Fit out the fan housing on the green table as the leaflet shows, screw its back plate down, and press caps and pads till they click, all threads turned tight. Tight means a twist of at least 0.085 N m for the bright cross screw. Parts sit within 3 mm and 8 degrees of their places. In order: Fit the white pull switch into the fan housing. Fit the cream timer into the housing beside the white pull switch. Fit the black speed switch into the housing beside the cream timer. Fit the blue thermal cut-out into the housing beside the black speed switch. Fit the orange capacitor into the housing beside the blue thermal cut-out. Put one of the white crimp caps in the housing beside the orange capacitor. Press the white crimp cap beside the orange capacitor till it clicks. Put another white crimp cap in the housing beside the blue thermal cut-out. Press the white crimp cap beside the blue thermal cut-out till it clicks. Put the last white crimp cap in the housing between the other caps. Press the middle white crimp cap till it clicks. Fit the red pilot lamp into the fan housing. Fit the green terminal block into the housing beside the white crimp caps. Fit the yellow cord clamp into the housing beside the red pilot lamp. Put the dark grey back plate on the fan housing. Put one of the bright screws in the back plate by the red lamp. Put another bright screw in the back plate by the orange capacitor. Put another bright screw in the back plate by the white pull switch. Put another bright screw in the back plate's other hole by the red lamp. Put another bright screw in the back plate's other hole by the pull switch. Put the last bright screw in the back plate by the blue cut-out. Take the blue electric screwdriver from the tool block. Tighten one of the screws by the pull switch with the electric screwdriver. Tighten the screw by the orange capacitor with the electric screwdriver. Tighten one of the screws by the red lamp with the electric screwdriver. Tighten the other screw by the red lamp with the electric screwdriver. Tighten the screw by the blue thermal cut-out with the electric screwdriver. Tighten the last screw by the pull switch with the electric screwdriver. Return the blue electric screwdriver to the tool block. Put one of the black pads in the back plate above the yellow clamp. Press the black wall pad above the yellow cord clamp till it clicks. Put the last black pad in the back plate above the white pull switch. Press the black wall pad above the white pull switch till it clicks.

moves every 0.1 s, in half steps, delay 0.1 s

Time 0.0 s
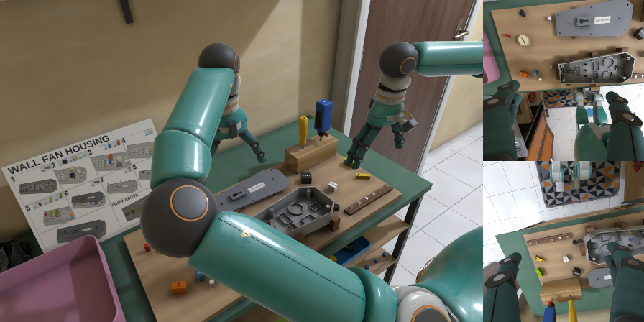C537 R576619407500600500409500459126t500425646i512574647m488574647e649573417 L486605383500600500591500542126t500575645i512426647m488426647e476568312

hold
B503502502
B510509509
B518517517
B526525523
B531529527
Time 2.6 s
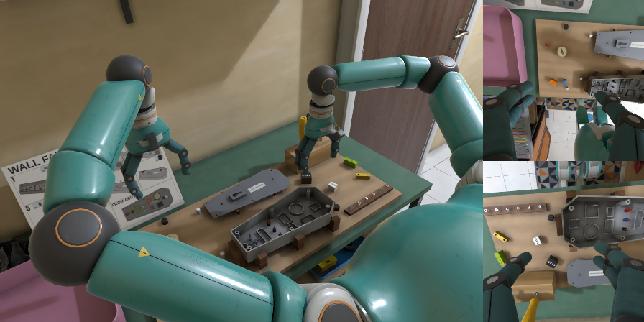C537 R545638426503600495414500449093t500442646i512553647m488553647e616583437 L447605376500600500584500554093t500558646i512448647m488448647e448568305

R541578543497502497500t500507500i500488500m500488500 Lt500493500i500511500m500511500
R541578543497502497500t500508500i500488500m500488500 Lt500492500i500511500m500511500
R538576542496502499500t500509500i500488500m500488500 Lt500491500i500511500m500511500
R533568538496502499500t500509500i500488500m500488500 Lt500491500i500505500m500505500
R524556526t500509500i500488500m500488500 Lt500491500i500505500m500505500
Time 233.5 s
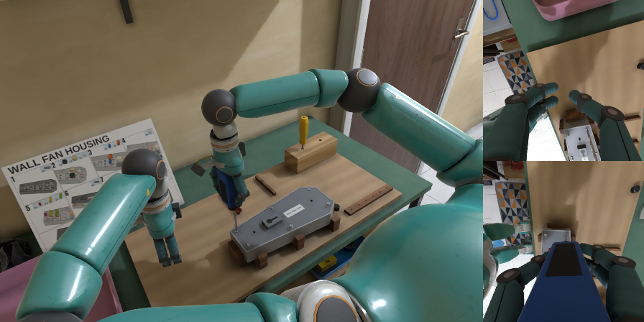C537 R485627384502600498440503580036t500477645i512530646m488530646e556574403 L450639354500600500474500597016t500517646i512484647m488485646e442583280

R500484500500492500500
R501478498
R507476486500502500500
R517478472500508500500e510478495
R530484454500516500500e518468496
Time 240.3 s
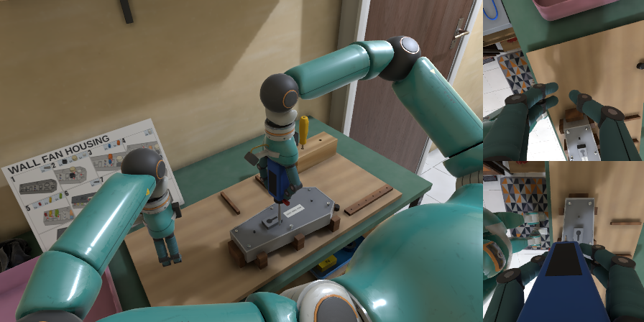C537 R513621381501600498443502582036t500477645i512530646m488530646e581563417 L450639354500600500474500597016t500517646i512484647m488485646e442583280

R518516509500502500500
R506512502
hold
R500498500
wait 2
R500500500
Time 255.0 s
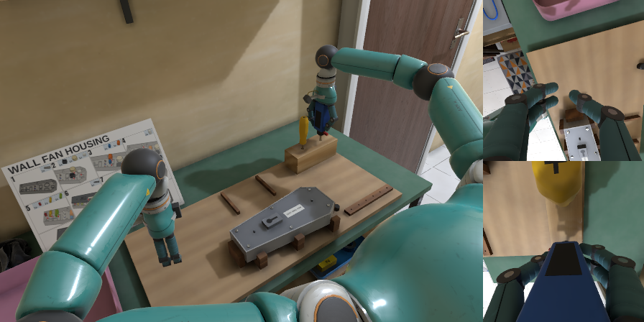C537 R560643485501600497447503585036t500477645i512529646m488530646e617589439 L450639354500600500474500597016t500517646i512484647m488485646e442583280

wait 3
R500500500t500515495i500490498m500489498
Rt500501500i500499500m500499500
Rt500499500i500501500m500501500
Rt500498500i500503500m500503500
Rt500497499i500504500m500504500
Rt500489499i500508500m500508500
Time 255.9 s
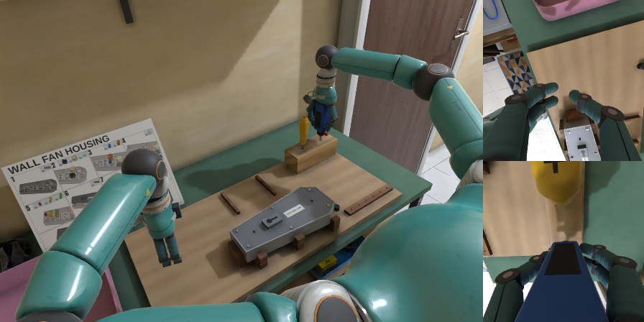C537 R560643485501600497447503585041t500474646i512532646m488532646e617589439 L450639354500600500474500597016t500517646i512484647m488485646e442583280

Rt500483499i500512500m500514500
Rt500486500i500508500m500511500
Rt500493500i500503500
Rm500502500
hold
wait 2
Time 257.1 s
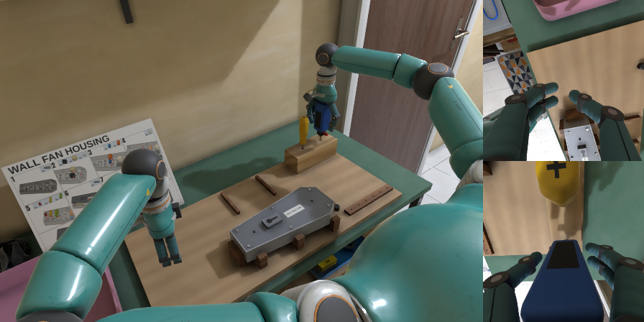C537 R560640485501600497447503585068t500458645i512541646m488545646e616588439 L450639354500600500474500597016t500517646i512484647m488485646e442583280

R500410500m500496500
R498408499
R498420499
R500442500e476470485
R502464501e483478489
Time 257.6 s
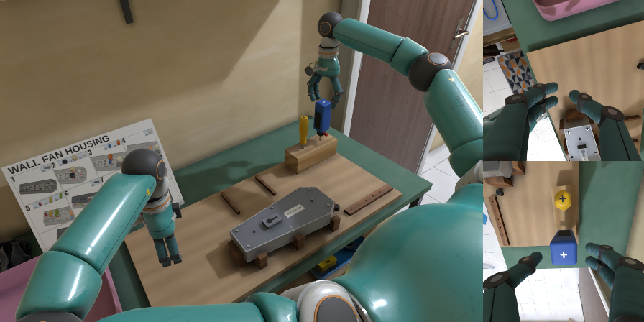C537 R560620485501600497447503585066t500458645i512541646m488542646e610580436 L450639354500600500474500597016t500517646i512484647m488485646e442583280

hold
hold
hold
R500500500
R501500498500498500500 L499502502t500504500i500496500m500495501
R503500493500494500500 L494506515500504500500t500505500
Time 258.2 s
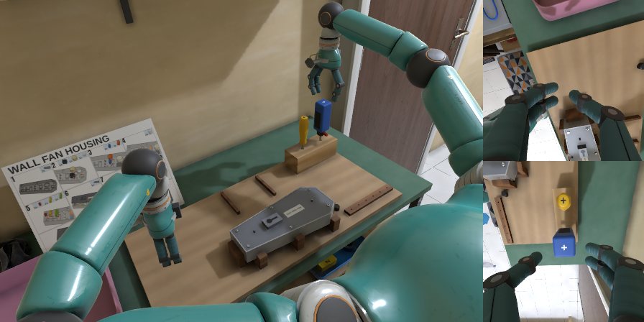C537 R560613485501600497447503585066t500458645i512541646m488541646e608578434 L450639354500600500474500597016t500517646i512484647m488485646e442583280

R508500484500488500500 L489510530498508499500t500504500i500496500
R515498471502480501500 L479518550498512499500e497482552
R521498461502474501500 L472526569500516500500m500499500e498480568
R526500454500470500500 L469528578500520500500
R525500452498466499500 L467532582499520502500
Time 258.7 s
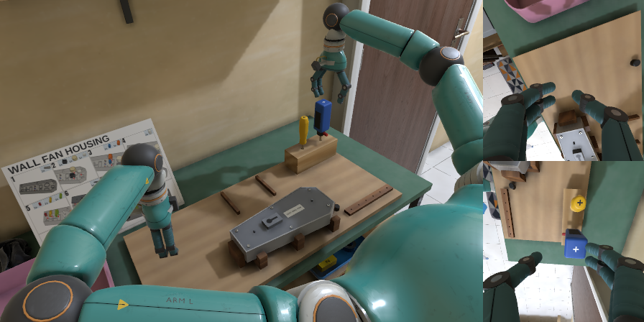C537 R563613478501600499435502576066t500458645i512541646m488541646e617577434 L446643365500600499483501599024t500522646i512480647m488480647e442580291

R523500451497466501500 L467534584499520502500
R525502452499466502500 L467536584500520500500
R526508452500466500500 L467540584500520500500
R525516452500466500500 L467542582499520502500e513522586
R525524450497466501500 L468546580499520502500e517528585
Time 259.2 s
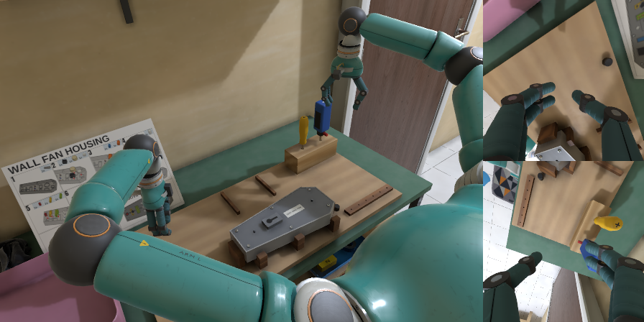C537 R570614465501600500414501552066t500458645i512541646m488541646e632578433 L436652388500600497502503600025t500522646i512479647m488480647e442582316

R527532450497468501500 L469546578500518500500e521536587
R525542452500468500500 L468544574500518500500
R525550452500466500500 L472540569501516503500
R525556450497466501500 L480536548501512503500
R527556450497466501500 L490528526
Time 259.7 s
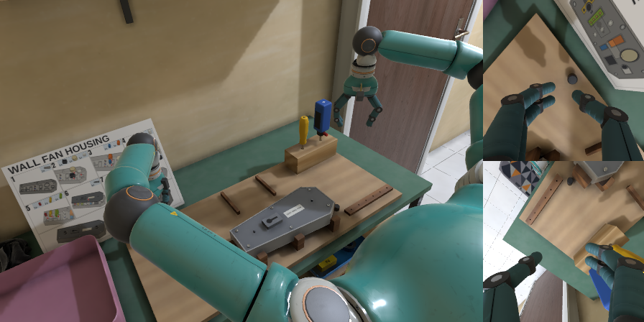C537 R577624451501600500402501522066t500458645i512541646m488541646e646582430 L428664408500600496519504598025t500522646i512479647m488480647e449593340

R525552452500468500500 L496514509502502501500
R522548457500470500500 L499506502
R516538468499478502500 L498500499
R512526479499486502500
R506512489498492499500
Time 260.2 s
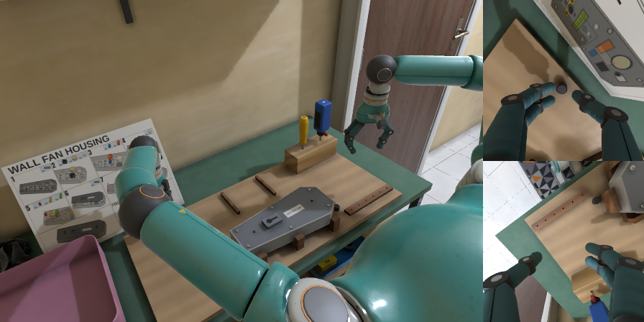C537 R583637440500600501400500494066t500458645i512541646m488541646e656586426 L427668412499600497522503597025t500522646i512479647m488480647e450597344

R501504496
R500500500500500500500
R500500500
hold
L500502500
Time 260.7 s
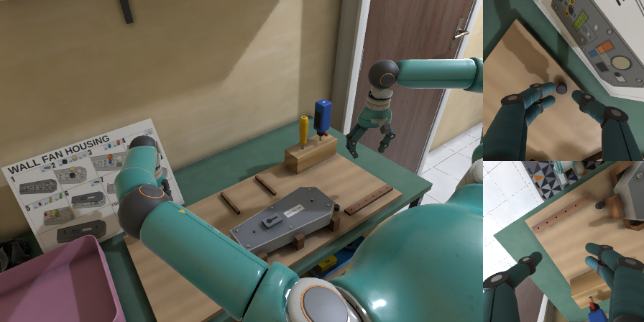C537 R584639438500600500400500490066t500458645i512541646m488541646e657586425 L427668412499600497522503597025t500522646i512479647m488480647e450597343

L498508499
L498516499
L500520500498502499500
L500520500
L500514500500500500500
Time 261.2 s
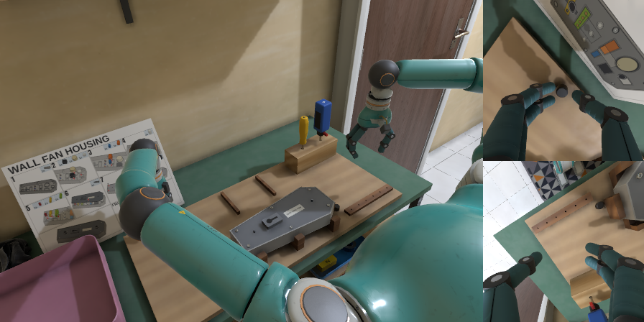C537 R584639438500600500400500490066t500458645i512541646m488541646e657586425 L426671411499600496523504597025t500522646i512479647m488480647e450598344

hold
hold
hold
Lt500495500i500506500m500506500
hold
Lt500495500i500506500m500506500
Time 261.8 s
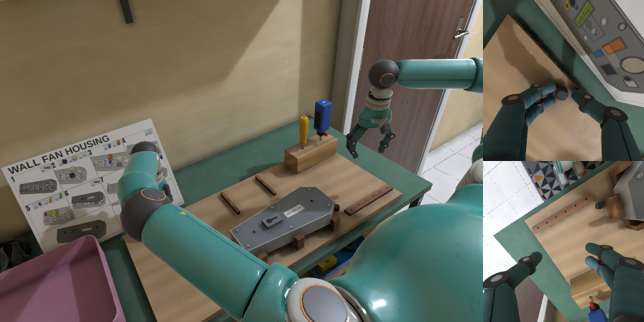C537 R584639438500600500400500490066t500458645i512541646m488541646e657586425 L426673412499600496523504597021t500520646i512482647m488482647e450599344

Lt500497499i500503499m500503499
Lt500491497i500508497m500508497
Lt500498499i500503499m500503499
Lt500494498i500505498m500505498
Lt500491497i500507498m500508498
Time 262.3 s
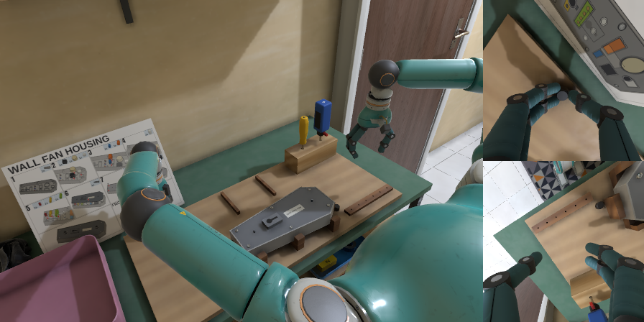C537 R584639438500600500400500490066t500458645i512541646m488541646e657586425 L426673411499600496523504597011t500515645i512487646m488487646e450599344

Lt500489496i500508497m500509497
hold
Lt500491496i500506498
Lt500492497i500504499m500508497
Lt500493497i500503499m500506497
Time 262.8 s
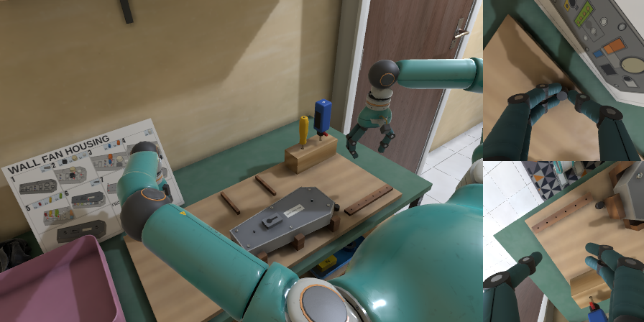C537 R584639438500600500400500490066t500458645i512541646m488541646e657586425 L426673411499600496523504597009t500514645i512489646m488487646e450599344

L500490500t500494498i500503499m500506498
L500474500t500495498m500505498
L515464493500504500500m500506498
L545466483500514500500
L568468472500522500500
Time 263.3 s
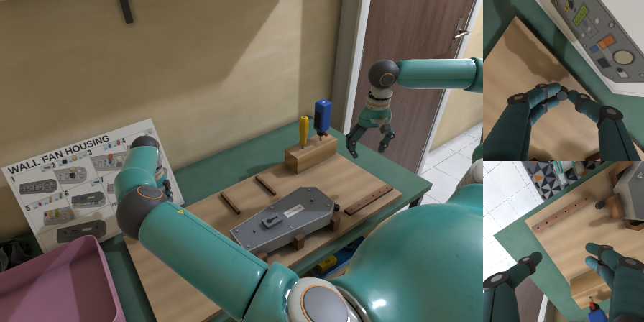C537 R584639438500600500400500490066t500458645i512541646m488541646e657586425 L429667410499600496525504597010t500515645i512488646m488487646e450596343

L583468467500526500500
L590468465500528500500e493456461
L592470464500530500500e499458470
L591472463498530499500
L591474463498530499500
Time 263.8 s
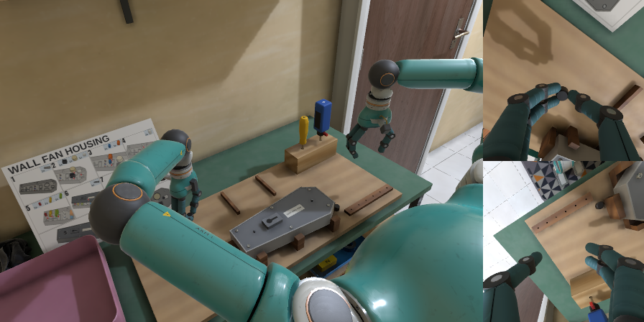C537 R584639438500600500400500490066t500458645i512541646m488541646e657586425 L453658401497600497549504587010t500515645i512488646m488487646e447584331

L591478463499528497500
L593480462499528497500
L593484462498530499500
L593484462498530499500e513478505
L591486463498530499500e516474508
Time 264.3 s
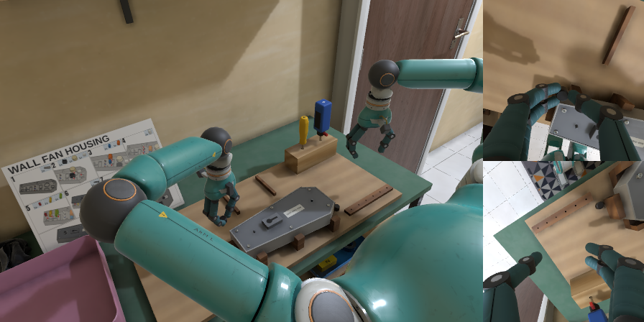C537 R584639438500600500400500490066t500458645i512541646m488541646e657586425 L478653391496600498572504570010t500515645i512488646m488487646e448578327

L588486465498528499500e517478513
L573494472498522499500e512486513
Re501494498 L545506483501514498500e509494510
L521508491501508498500
L506504496
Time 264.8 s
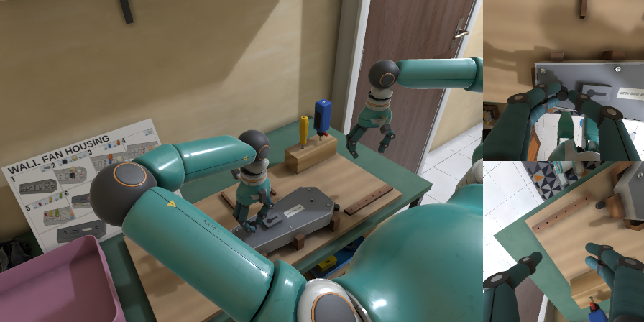C537 R584639438500600500400500490066t500458645i512541646m488541646e657586425 L496652384496600499584504554010t500515645i512488646m488487646e452573330

hold
hold
L499500502
hold
hold
L497504501501502498500
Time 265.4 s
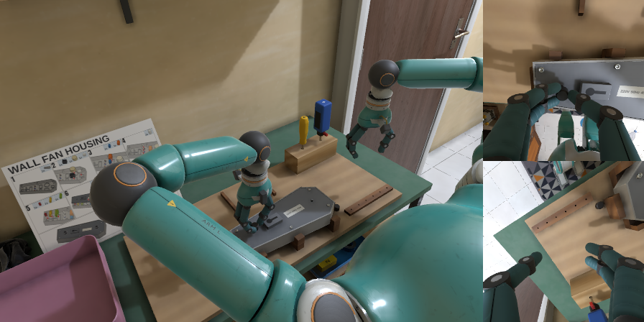C537 R584639438500600500400500490066t500458645i512541646m488541646e657585425 L497652384496600498585504553010t500515645i512488646m488487646e452573331

L493506502500502496500
hold
L498502499501500498500
L502504501
L502508501
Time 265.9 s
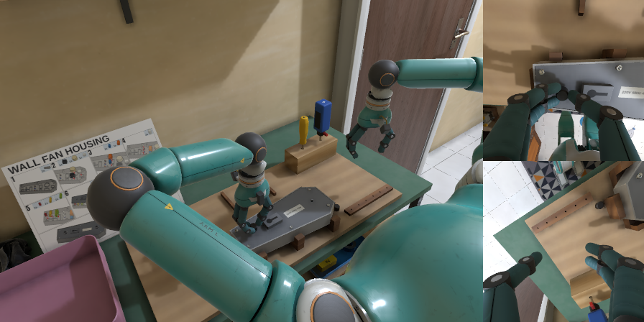C537 R584639438500600500400500490066t500458645i512541646m488541646e657585425 L496653384498600499585502552010t500515645i512488646m488487646e451574330

L500510500
L500510500
L500508500
L500508500
hold
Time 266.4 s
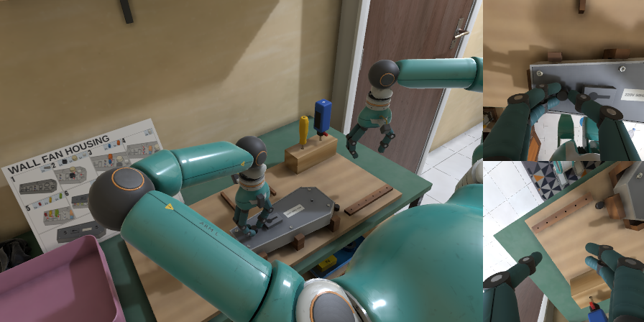C537 R584639438500600500400500490066t500458645i512541646m488541646e657585425 L496655384498600499585502552010t500515645i512488646m488487646e450575330

hold
hold
Lt500497499i500502500m500503499
Lt500499500i500501500m500501500
Lt500502500i500498500m500498500
Lt500503500i500497500m500497500
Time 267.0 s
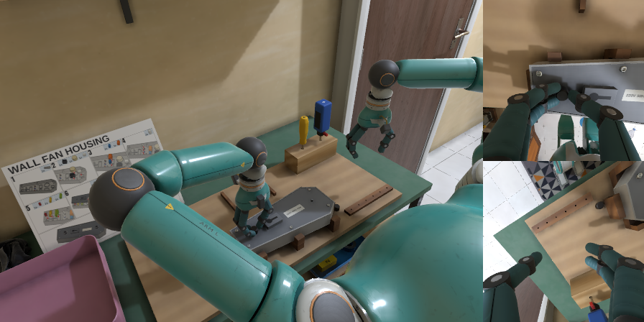C537 R584639438500600500400500490066t500458645i512541646m488541646e657585425 L496656384498600499585502552011t500515645i512488646m488487646e450576330

Lt500504500i500496500m500496500
Li500497500
Lt500501500i500497500
hold
Lt500501500i500498500m500499500
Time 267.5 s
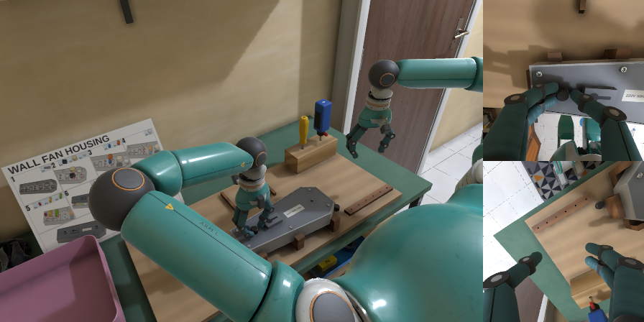C537 R584639438500600500400500490066t500458645i512541646m488541646e657585425 L496656384498600499585502552019t500519645i512484646m488483647e450576330

hold
L500494500
L500484500
L495478496
L486482491501500498500
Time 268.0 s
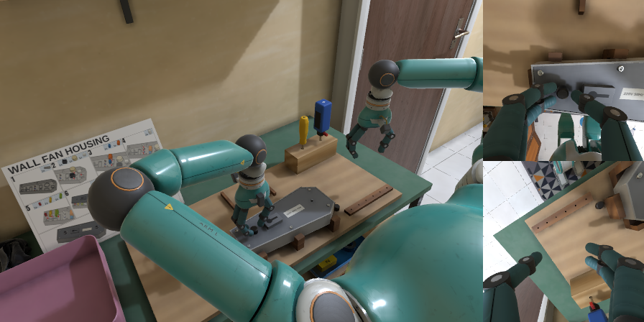C537 R584639438500600500400500490066t500458645i512541646m488541646e657585425 L496654384498600499585502552021t500520645i512482646m488482647e450575330

L480488486503500499500
L478496485503500499500
L485502490
L493506495
L498508499
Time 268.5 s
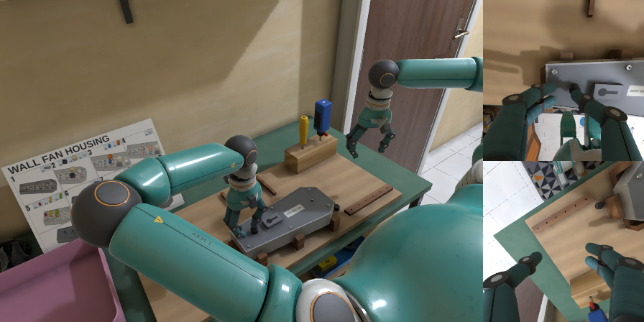C537 R584639438500600500400500490066t500458645i512541646m488541646e657585425 L491652381499600500585500553021t500520645i512482646m488482647e448575323

L500510500
L501510498
L501512498
L499514497
L499514497
L497516497t500502502
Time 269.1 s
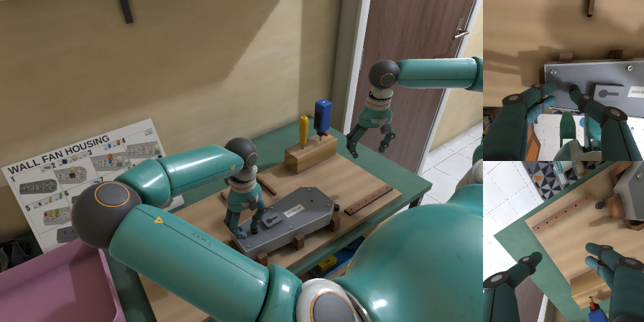C537 R584639438500600500400500490066t500458645i512541646m488541646e657585425 L491653381500600501585500552020t500519644i512482646m488482647e447576323

L497518497
L497518497
L496518499t500503503
Lt500504503
hold
Lt500505503
Lt500506503
hold
R496502500500504500500t500509500i500491500m500492500 L497516497t500507503
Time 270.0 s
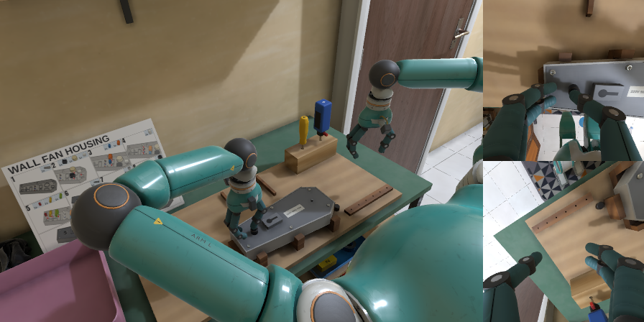C537 R584639438500600500400500490066t500458645i512541646m488541646e657585425 L492653381501600502585499552019t500518645i512482646m488482647e447576323

R493504497500510500500t500512500i500488500m500488500 L497508497
R486508491500518500500t500512500i500488500m500488500 L497498497t500507503
R483510483500528500500t500511500i500488500m500488500 L498488499
R480512480499534502500t500510500i500489500m500489500 L491480495e502486488
R478514479499536502500t500507499i500495499m500495499 L478480485t500498499
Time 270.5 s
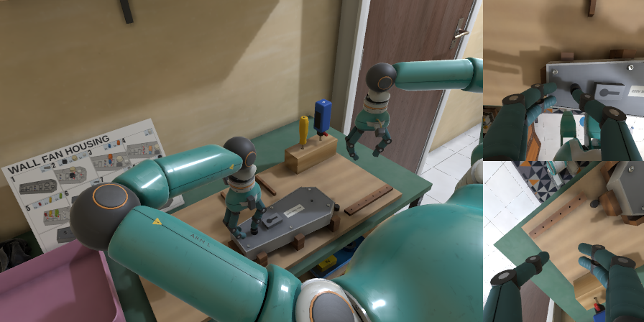C537 R581641436500600500400500504041t500471645i512529646m488529646e655585426 L491652381500600500585500553025t500524648i512482646m488482647e447576323

R476516478500536500500t500501500i500498500m500498500 L457478471t500496498
R476516478502536501500t500504499i500497499m500496499 L438474460
R476516478501538503500t500513496i500489498m500489498 L428470454
R477518476499538502500t500501500i500499500m500499500 L426470451
R478520479499538502500t500509497i500493498m500493498 L424476452500498500500t500499499
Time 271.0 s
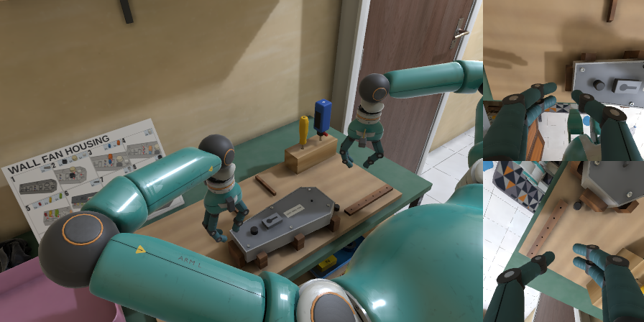C537 R575645430499600501408499538023t500480644i512520645m488520646e650585429 L478645372500600500585500553022t500521646i512482646m488482647e443577307

R478520479500538500500t500494503i500504502m500503502e475494510 L420480451e495516417
R476520478500536500500e473492509 L420486451e500516427
R476520478502536501500 L426488453
R478524479501538503500 L438492462
R478524479499538502500m500501500 L455494472
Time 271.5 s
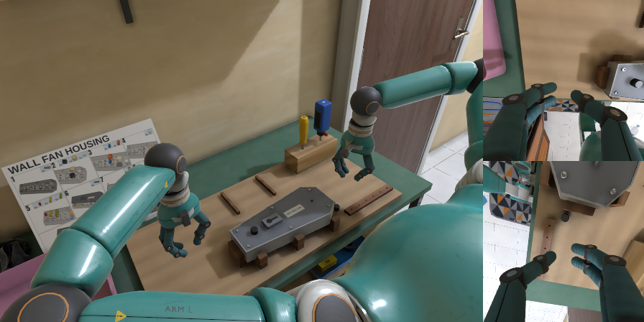C537 R568650424499600502427498568023t500480645i512520647m488520647e643584432 L457639359500600501585500553021t500520645i512482646m488481647e442582285

R476526478500538500500t500499500 L472498483
R476526478500538500500
R478526479499536502500
R480524480502534501500
R483524483502530501500
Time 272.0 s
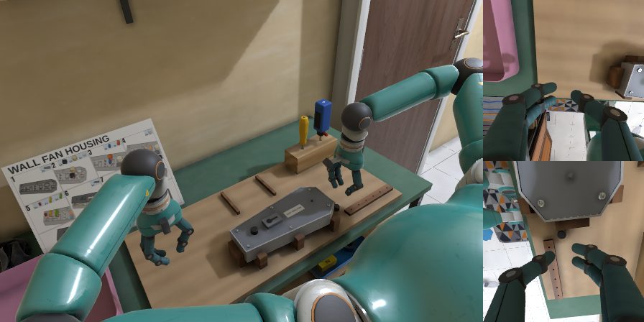C537 R562657418499600503455497589025t500478646i512521647m488520647e634586435 L450639354500600500585500553021t500520645i512482646m488481647e442584280

R487524489499520502500 L500500500
R494518493
R499508497500502500500
R500502500
hold
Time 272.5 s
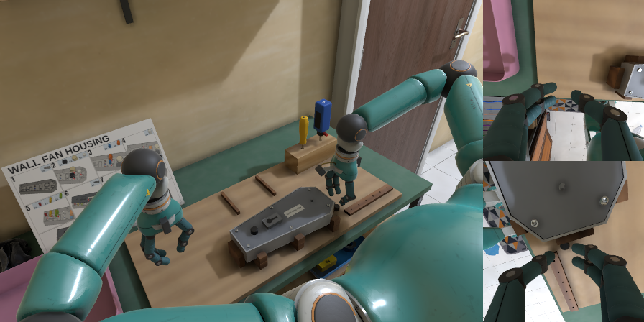C537 R559662415499600503470497595025t500478646i512521647m488520647e629587437 L450639354500600500585500553021t500520645i512482646m488481647e442584280

hold
hold
R500506500502502501500e498496499
R500512500504502501500e500494500
R500518500
R502524501
